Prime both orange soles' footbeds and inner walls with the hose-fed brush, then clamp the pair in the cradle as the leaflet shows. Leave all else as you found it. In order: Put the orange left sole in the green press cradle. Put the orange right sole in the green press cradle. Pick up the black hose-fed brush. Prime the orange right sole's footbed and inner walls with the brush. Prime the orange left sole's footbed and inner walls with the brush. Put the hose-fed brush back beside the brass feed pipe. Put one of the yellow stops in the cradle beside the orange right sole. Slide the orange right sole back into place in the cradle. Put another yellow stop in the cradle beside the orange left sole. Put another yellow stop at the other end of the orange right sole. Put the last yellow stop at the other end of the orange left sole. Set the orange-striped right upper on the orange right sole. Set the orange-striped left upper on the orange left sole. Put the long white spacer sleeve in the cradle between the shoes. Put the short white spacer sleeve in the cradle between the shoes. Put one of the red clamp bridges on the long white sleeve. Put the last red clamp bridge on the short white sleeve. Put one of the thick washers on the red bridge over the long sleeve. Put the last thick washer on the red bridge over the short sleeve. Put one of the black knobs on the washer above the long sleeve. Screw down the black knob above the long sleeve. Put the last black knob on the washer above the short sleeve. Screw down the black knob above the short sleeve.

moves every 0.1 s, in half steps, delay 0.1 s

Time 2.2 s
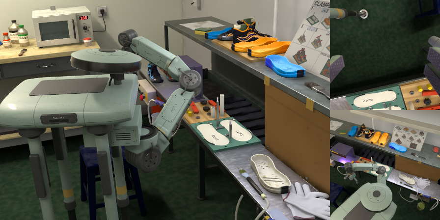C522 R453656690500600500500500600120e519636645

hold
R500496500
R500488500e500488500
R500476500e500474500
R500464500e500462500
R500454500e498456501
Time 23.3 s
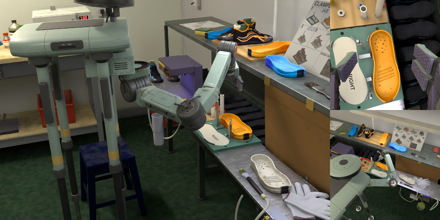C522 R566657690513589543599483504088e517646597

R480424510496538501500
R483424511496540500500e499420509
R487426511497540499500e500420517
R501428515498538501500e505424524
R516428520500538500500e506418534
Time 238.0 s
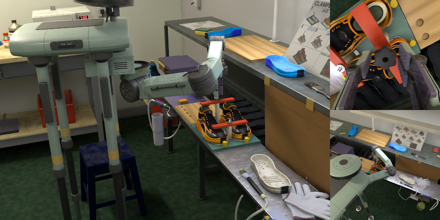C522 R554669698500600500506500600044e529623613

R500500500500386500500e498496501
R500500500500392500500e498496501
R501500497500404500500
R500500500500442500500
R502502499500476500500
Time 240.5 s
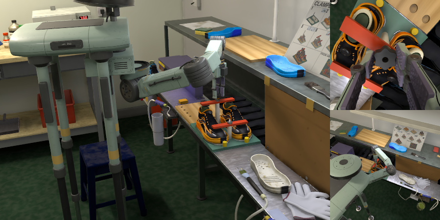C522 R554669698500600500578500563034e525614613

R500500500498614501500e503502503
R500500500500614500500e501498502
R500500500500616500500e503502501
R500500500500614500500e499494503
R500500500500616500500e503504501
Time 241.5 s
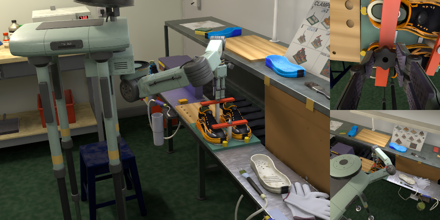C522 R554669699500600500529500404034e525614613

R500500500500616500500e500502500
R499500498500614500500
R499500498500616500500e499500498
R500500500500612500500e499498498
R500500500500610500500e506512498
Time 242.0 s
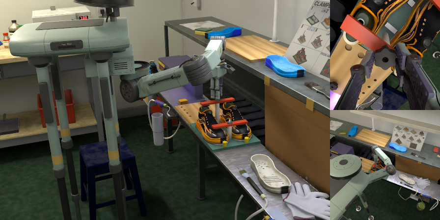C522 R554669698500600500425500433034e525613613

R500500500500594500500e501506497
R500500500500558500500
hold
R500500500500504500500
hold
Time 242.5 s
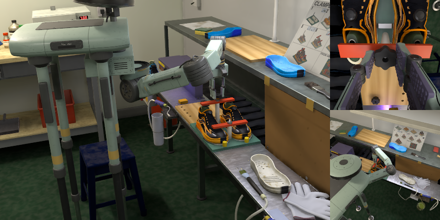C522 R554669698500600500404500472034e525613613

R500500500502500499510
hold
R500500500500494500500
R500500500500462500500
R500500500500426500500
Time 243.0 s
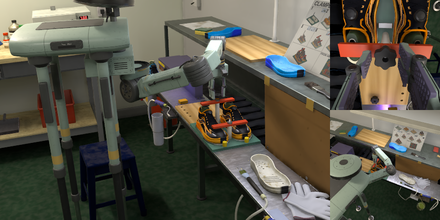C522 R554669698500600500407500462044e525615613

R500500500500402500500
R501500502500388500500e520544503
R499500503500386500500
R498500501500388500500e507516502
R498500501500386500500e503504501
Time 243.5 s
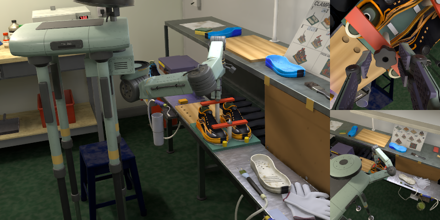C522 R554669698500600500478500403044e529623613

R500500500500384500500e501498504
R501500502500386500500e501498502
R500500500500388500500e503506501
R498500501500384500500e500500500
R498500501500384500500
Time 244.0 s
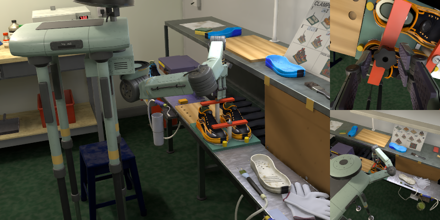C522 R554669699500600500573500431044e529624613

R499500498500386500500e498494501
R500500500500386500500e499500498
R499500498500386500500e497494497
R500500500500388500500e499502498
R499500498500386500500e495490498
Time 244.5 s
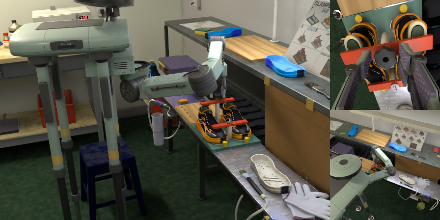C522 R554669698500600500596500526044e529623613

R500500500500386500500e497496499
R500500500500384500500e499502498
R500500500500384500500e499500498
R499500498500384500500e502506499
R501500497500386500500e497496499
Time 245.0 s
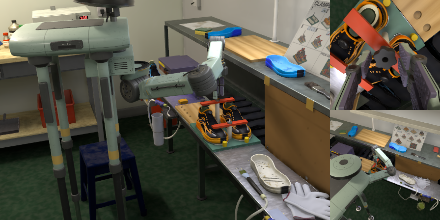C522 R554669698500600500537500593044e529623613

R502500499500386500500e500504500
R502500499500388500500e498496501
R500500500500392500500e500500500
R500500500500404500500
R500500500500440500500
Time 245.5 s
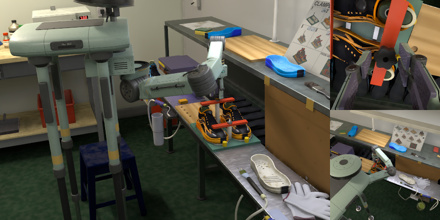C522 R554669698500600500436500577044e529624613

hold
hold
R501500502500500500483
hold
R500500500
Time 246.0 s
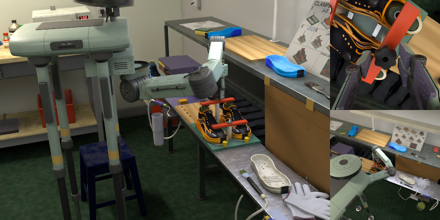C522 R554669698500600500428500569038e529625613

hold
hold
hold
hold
R500500500500500500490
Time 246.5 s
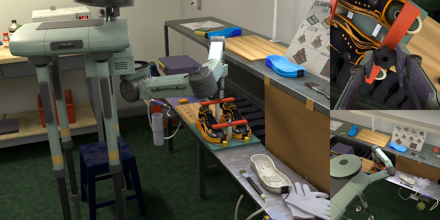C522 R554669698500600500428500570034e529625613

R500500500500506500500
R499500498500540500500
R497500499500576500500e487466499
R497500499500602500500
R498500501500612500500
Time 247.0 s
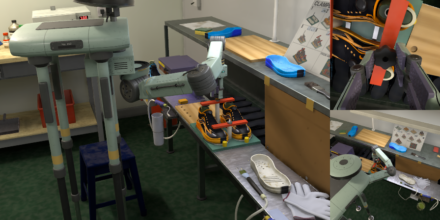C522 R554669698500600500457500590034e528622613

R498500501500614500500
R498500501500616500500e490472502
R498500501500616500500e494484502
R498500501500614500500e501498502
R498500501500614500500e501498502
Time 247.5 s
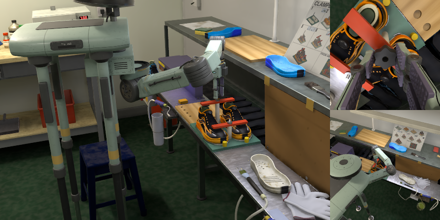C522 R554669698501600500555500584034e525614613

R498500501500616500500e503502501
R500500500500616500500e501498502
R500500500500616500500e503504501
R500500500500614500500e500500500
R500500500500612500500e501502502
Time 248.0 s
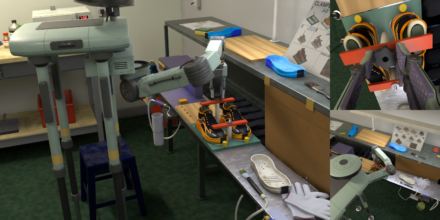C522 R554669698500600500599500485034e525614613

R500500500500612500500e498498501
R500500500500614500500e500500500
R500500500500618500500e500498500
R500500500500616500500e502504499
R500500500500616500500e500500500
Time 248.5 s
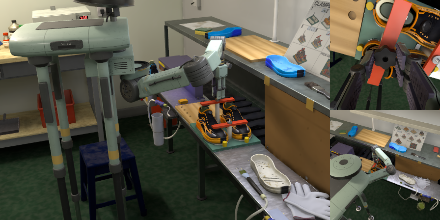C522 R554669698500600500539500408034e525614613

R500500500500616500500e502506499
R500500500500616500500e497496499
R500500500500614500500e499502498
R500500500500614500500e500500500
R500500500500612500500e501504497
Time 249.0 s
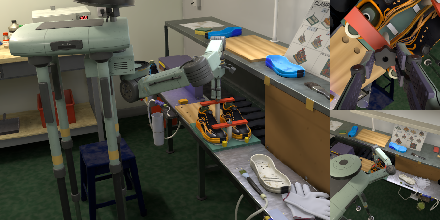C522 R554669698500600500441500419034e525614613

R499500498500610500500e499500498
R499500498500598500500
R499500498500560500500
hold
hold
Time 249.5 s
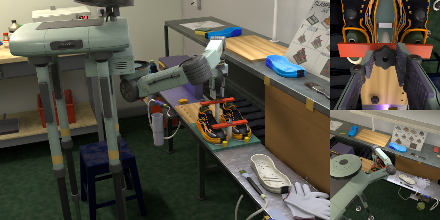C522 R554669698500600500404500473034e524612613

hold
R500500500500500500510
R500500500500494500500
R500500500500460500500
R500500500500424500500e515536499
R500500500500400500500
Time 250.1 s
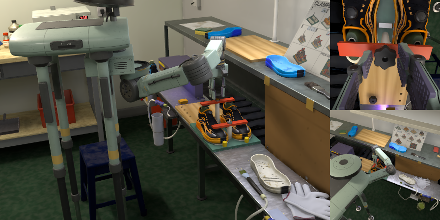C522 R554669698500600500410500456044e526615613

R500500500500390500500
R501500502500386500500
R501500502500386500500e511524502
R500500500500384500500e505510502
R498500501500384500500e503504501
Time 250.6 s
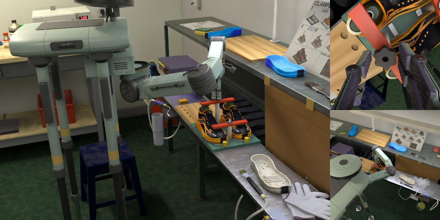C522 R554669698500600500488500401044e529623613

R498500501500386500500e500498500
R500500500500386500500
R500500500500388500500e497494499
R498500501500386500500
R498500501500384500500e497494499
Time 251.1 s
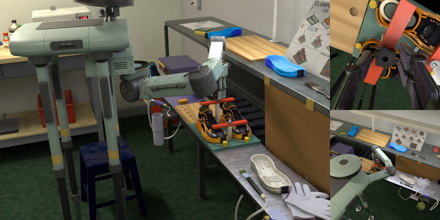C522 R554669699500600500572500430044e529624613

R498500501500384500500e499500498
R501500497500384500500e499502498
R499500498500384500500e496498495
R500500500500384500500
R500500500500388500500e497496499
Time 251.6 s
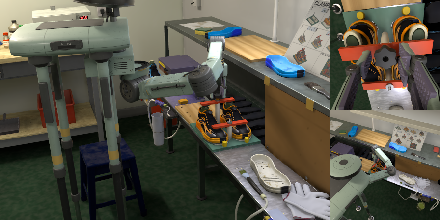C522 R554669698500600500593500537044e529624613

R502500499500388500500e499500498
R501500497500386500500e497496499
R500500500500386500500e500502500
R500500500500386500500e502506499
R500500500500384500500e500498500
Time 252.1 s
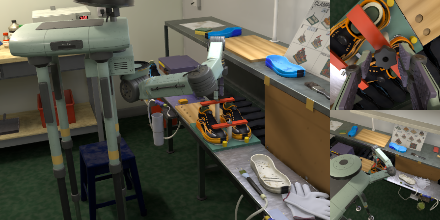C522 R554669698500600500516500599044e529624613

R500500500500388500500
R502500499500394500500e499494503
R502500499500406500500e499494503
R499500498498440501500
R498500501500476500500
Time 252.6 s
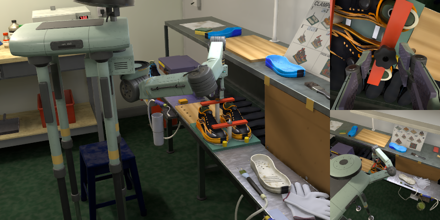C522 R554669698500600500431500573044e529624613

hold
R500500500500500500483
hold
hold
hold
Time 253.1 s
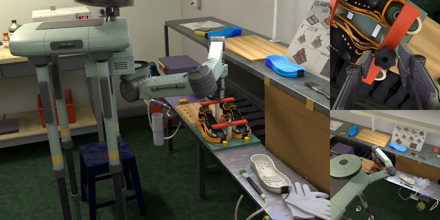C522 R554669698500600500428500569039e529624613

R500500500
hold
hold
R500500500500500500490
R500500500500506500500
